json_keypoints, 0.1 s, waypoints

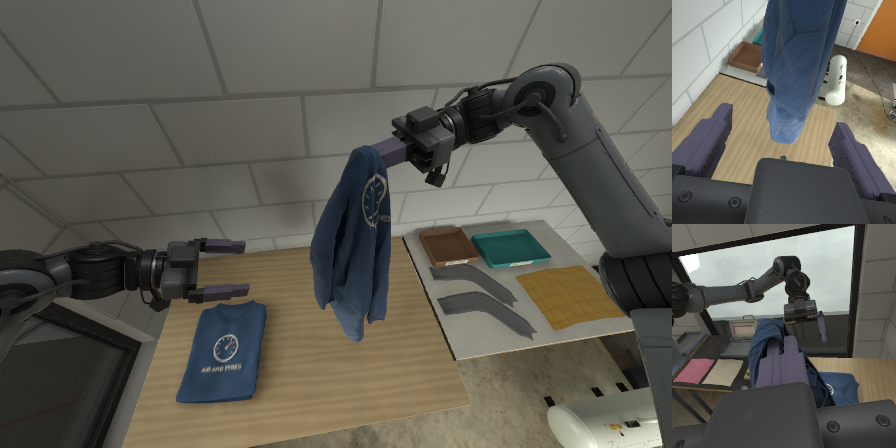R 538 -99 837, -24 96 -17, 97 24 0, 3. L 508 146 635, 16 -89 -42, -98 -18 -1, 94. Base. Head -8 48. Camera 238 -11 1039, 66 -9 -74, -14 -99 0
{"right": {"points": [565.9, -213.9, 857.3, 526.7, -101.9, 836.6, 548.7, -96.5, 836.5]}, "left": {"points": [488.2, 252.9, 684.8, 451.7, 135.5, 634.5, 563.9, 155.6, 635.4]}, "base": [0.0, 0.0, 0.000], "head": [-0.141, 0.839]}

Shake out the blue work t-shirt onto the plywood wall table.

{"right": {"points": [562.8, -210.9, 857.3, 506.9, -106.3, 836.6, 525.3, -98.4, 836.6]}, "left": {"points": [511.9, 234.8, 701.4, 461.4, 123.5, 649.4, 575.2, 130.0, 649.8]}, "head": [-0.142, 0.842]}
